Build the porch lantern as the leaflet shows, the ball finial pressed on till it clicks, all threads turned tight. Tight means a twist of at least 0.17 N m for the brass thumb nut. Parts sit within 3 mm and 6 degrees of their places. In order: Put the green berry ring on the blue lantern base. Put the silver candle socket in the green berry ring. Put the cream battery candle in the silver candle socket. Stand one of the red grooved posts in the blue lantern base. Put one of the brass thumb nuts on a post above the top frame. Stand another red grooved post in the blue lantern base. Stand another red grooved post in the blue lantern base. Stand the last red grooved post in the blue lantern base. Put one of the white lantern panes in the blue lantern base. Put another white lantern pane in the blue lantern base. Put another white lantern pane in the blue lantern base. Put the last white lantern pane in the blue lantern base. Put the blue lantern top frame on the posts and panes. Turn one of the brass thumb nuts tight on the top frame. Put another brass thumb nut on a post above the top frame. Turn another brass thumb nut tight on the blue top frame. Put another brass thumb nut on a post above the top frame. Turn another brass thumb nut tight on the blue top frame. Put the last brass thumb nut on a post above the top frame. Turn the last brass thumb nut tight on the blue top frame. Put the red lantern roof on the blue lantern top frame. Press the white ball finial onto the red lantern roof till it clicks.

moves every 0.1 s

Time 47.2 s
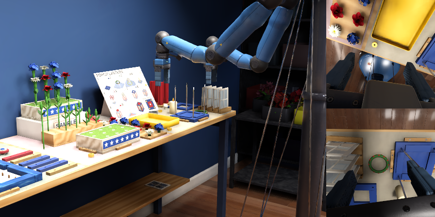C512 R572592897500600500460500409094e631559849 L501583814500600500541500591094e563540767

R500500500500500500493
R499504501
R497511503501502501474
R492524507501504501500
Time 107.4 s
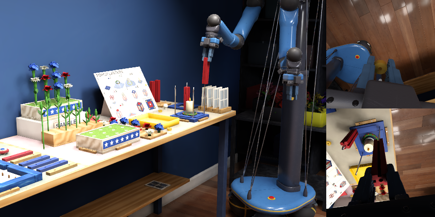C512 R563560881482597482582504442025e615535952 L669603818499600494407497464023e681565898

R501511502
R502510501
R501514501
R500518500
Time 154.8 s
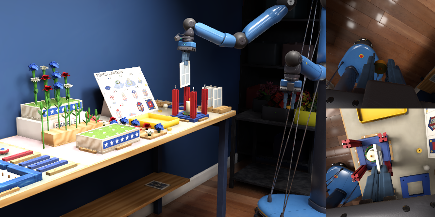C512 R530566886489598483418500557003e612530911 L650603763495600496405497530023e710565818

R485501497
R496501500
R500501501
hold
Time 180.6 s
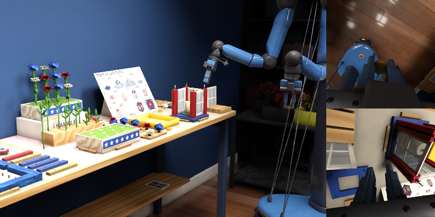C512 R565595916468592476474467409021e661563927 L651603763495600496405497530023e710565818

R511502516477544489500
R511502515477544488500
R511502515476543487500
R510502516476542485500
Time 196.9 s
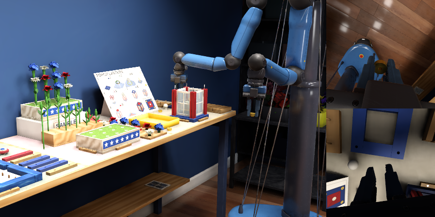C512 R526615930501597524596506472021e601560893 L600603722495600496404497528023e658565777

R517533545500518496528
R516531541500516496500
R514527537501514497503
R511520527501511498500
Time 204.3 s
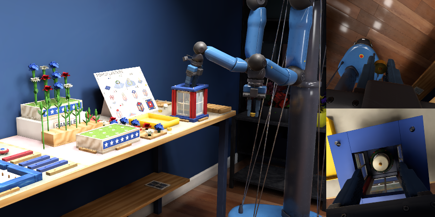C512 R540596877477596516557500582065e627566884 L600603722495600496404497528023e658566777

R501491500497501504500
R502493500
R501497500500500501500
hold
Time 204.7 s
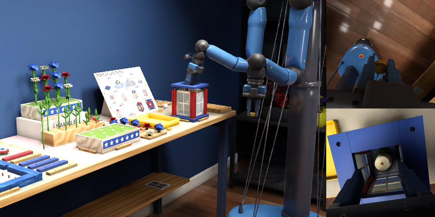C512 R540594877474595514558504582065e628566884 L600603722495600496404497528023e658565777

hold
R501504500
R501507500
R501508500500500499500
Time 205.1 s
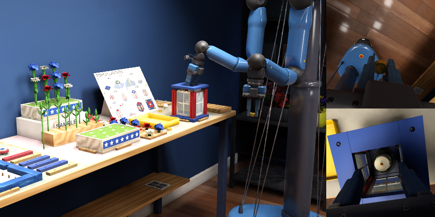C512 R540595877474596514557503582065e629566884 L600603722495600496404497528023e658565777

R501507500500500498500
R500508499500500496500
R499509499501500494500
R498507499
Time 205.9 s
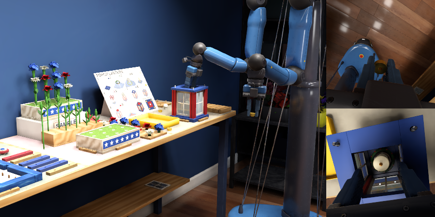C512 R539598877479597514557501582065e626565884 L600603722495600496404497528023e658565777

R500499500 L490494523500495500500
R499489500 L485491536501492500500
R501477503 L481489545501490500500
R511473516 L480488549501490502500
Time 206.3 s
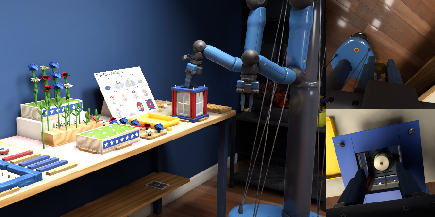C512 R540593877479597515557500582055e625565883 L594599736496600496402497517023e660566780

R521476531500501500500 L479487550500489504500
R524486541498506499500 L479487551501489505500
R521497546496511498500 L479489552502489506500
R515507549494516498500 L478492553502489505500
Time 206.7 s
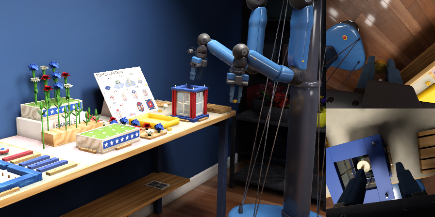C512 R548587894481597513564502577055e631566884 L584594758490599495401490501023e661566781

R511514550493521497500 L477494553503489503500
R509520549493523496500 L476496553504489502500
R508523546493522496500 L476498554505489501500
R507523538495519496500 L478499554505489500500
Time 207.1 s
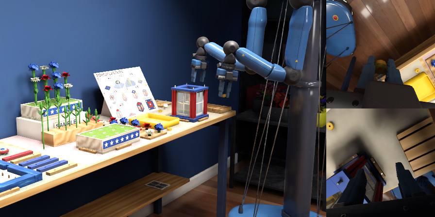C512 R552593913489599507583506555055e629566885 L575592779488599497402487486023e655565782

R506521530496516497500 L479498554504489499500
R505517520498512498500 L478498555504489499500
R503511512499507498500 L478498555504489500500
R501505506500503499500 L478498553503489499500
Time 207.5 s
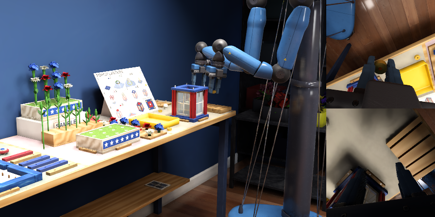C512 R555602925495600503594504535055e626565887 L564591806489599500406490467023e643563787

R500501501500501500500 L478498552502489496500
L479498552501489495500
R500500500 L480498551500489494500
L480497552500489495500
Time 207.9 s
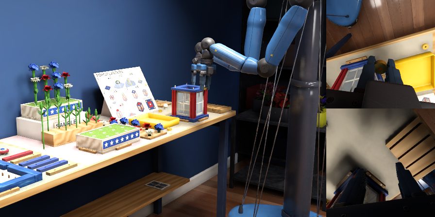C512 R555602925495600503594504534055e626565887 L555591828496600500413497451023e627557797

L479497552500489497500
L480498550501489498500
L481498546501490499500
L485498535501493500500
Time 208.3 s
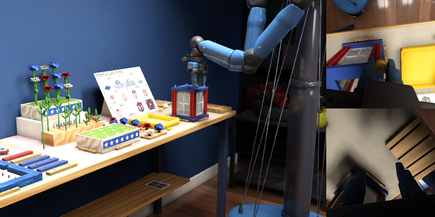C512 R555603926495600503594504534055e626565887 L546590850501600499422500438023e614546810

L490498522501495501500
L495499510
hold
hold
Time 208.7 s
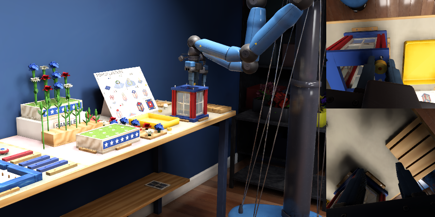C512 R555603926495600503594504534055e626565887 L544590856500600500425500434023e611542814

hold
hold
hold
R499500500
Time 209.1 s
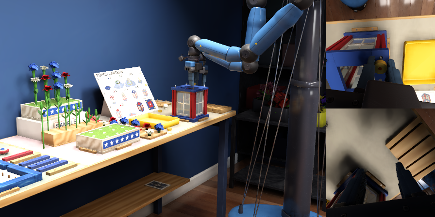C512 R555603926495600503594504534055e626565887 L543590856500600500425500434023e611542814

R499500500
hold
hold
L500503500
L499507499
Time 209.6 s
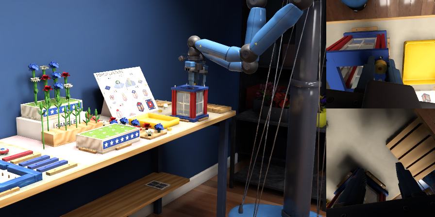C512 R554603926495600503594504534055e626565887 L543590856500600500425500434023e611542814

L499508499
L500506500
L500503500
hold
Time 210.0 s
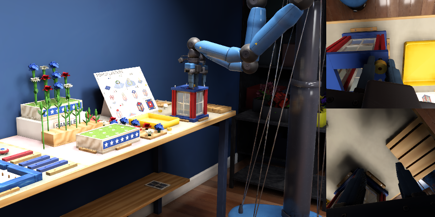C512 R555602926494600503594504534055e626565887 L543592856500600500425500434023e611542814

hold
hold
L501499500
L501495500
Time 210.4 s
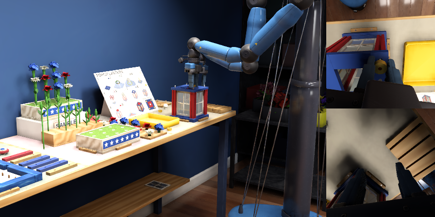C512 R555603926495600503594504534055e626565887 L543592856500600500425500434023e611542814

L500492500
L500492500
L500495500
hold
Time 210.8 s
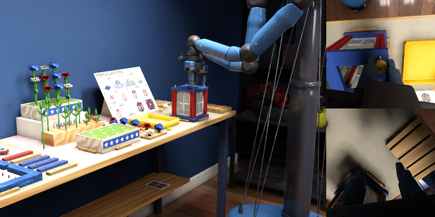C512 R555603926495600503594504534055e626565887 L543590856500600500425500434023e610542814

hold
hold
L501504500
L501508500
L501509499
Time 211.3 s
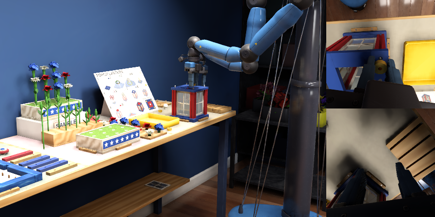C512 R554603926495600503594504534055e626565887 L543592856500600500425500434023e611542814

L501507499
L500504500
hold
hold
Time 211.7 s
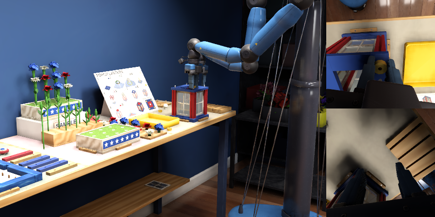C512 R555603926495600503594504534055e626565887 L543594856500600500425500434023e611542814

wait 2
L500501500
L500503500
L500504500
L500504500500504500500
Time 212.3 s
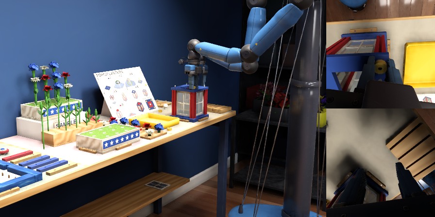C512 R555603926495600503594504534055e626565887 L543595856500600500424500435023e611543813

L500502500500524500500
L499502500500545500500
L499502500500555500500
L499502500500558500500
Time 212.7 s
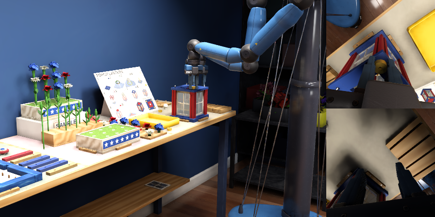C512 R555602926494600503594504534055e626565887 L543595856500600500400500496022e611542814

L499502500500558500500
L499502500500558500500
L499502500500558500500
L499502501500557500500
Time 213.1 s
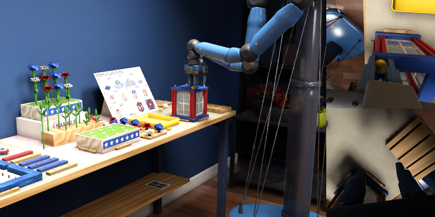C512 R555603926495600503594504534055e626565887 L543595856500600500433500574022e610542814

L499502501500557500500
L500502501500558500500
L500502501500558500500
L500502501500558500500
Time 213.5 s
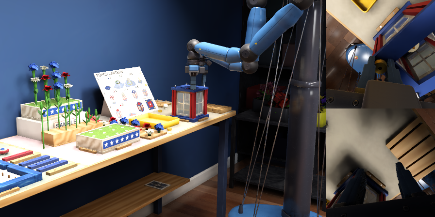C512 R555603926495600503594504534055e626565887 L543595856500600500513500599022e610542814

L500502501500558500500
L500502501500558500500
L500502501500558500500
L501502501500558500500
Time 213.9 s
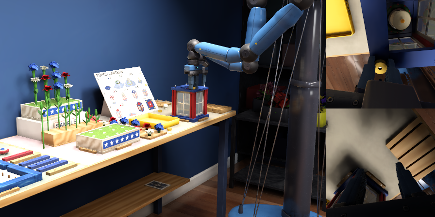C512 R555602926494600503594504534055e626565887 L543595856500600500585500553022e610542814

L501502500500558500500
L501502500500558500500
L501502500500558500500
L501502500500558500500
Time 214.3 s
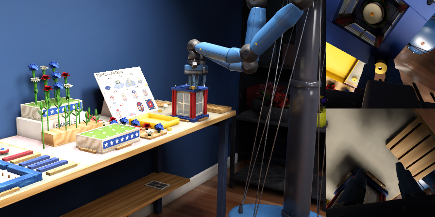C512 R555603926495600503594504534055e626565887 L543595856500600500595500469022e611542814

L501502500500558500500
L501502500500558500500
L501502499500558500500
L500502499500554500510
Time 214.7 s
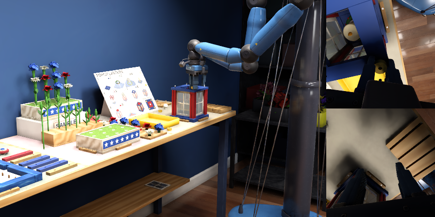C512 R555603926495600503594504534055e626565887 L544595856500600500539500408022e611542814

L500502500500534500509
L500502500500512500500
hold
L500501500
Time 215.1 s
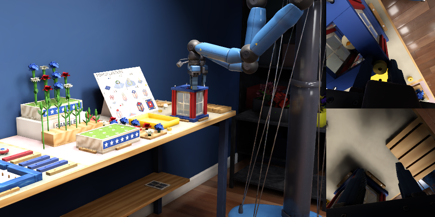C512 R555603926495600503594504534055e626565887 L543596856500600500520500402031e611542814

hold
L501499500500496500500
L500498500500476500500
L499498500500455500500
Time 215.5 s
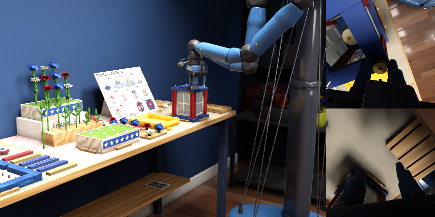C512 R555603926495600503594504534055e626565887 L543595856500600500544500410031e611542814

L499498500500445500500
L500499499500443500500
L500500500500442500500
L500500500500442500500
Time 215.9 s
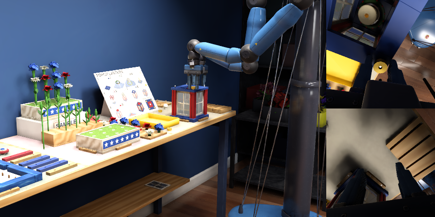C512 R554603926495600503594504534055e626565887 L543595856500600500594500465031e611542814

L500499500500443500500
L500500500500443500500
L500500500500443500500
L500500500500443500500
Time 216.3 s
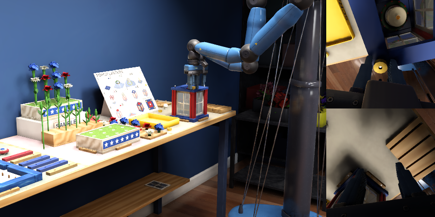C512 R555603926495600503594504534055e626565887 L543595856500600500581500558031e611542814

L500500500500443500500
L500500500500443500500
L501499500500443500500
L501499500500443500500
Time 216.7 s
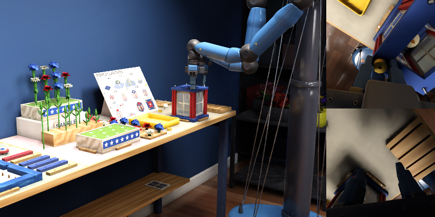C512 R554603926495600503594504534055e626565887 L543595856500600500519500598031e611542814

L500500500500443500500
L500500500500443500500
L500500499500442500500
L500500499500443500500
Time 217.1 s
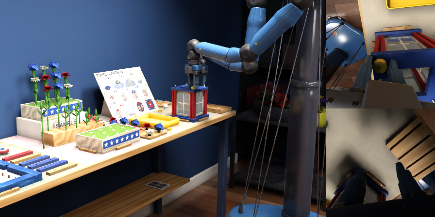C512 R555603926495600503594504534055e626565887 L543595856500600500429500570031e611542814

L500500500500443500500
L500500500500443500500
L501499500500443501500
L501499500500443501500
